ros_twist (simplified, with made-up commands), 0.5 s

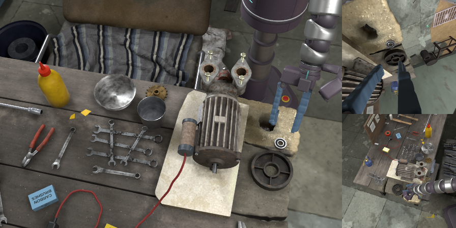R 338 682 577, 36 47 -80, -69 71 11, 51. Camera 855 1113 1656, -14 -49 -86, -94 35 -4

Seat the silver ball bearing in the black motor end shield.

twist: {linear: {x: 0.003, y: 0.025, z: -0.153}, angular: {x: 0.00, y: 0.00, z: 0.00}}
gripper: {position: 0.051}
